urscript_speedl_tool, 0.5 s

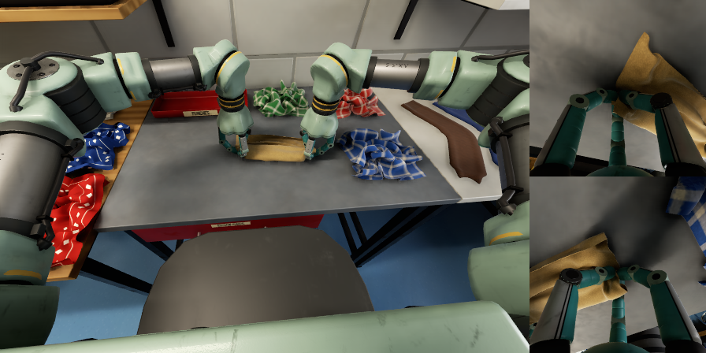R 139 417 419, -1 100 0, 48 1 -88, 3, tips 0 -12 142, 6 4 141, -6 5 141. L -77 416 430, 0 100 0, 51 0 86, 3, tips 0 10 143, 7 -4 142, -8 -5 142. Base. Head -5 51. Camera 1207, 0 78 62, 100 0 0

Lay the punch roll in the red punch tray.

speedl(in_tool([-0.001, 0.000, -0.003, 0.00, 0.00, 0.00]), a=5) # right
rq_move(127) # right
set_thumb([0.000, -0.043, 0.006]) # right
set_index([0.044, 0.025, 0.008]) # right
set_middle([-0.047, 0.026, 0.008]) # right
speedl(in_tool([0.000, 0.000, 0.000, 0.00, 0.00, 0.00]), a=5) # left
rq_move(226) # left
set_thumb([0.000, 0.000, 0.000]) # left
set_index([0.000, 0.000, 0.000]) # left
set_middle([0.000, 0.000, 0.000]) # left
set_base([0.000, 0.000, 0.000])
set_head([0.00, 0.00])
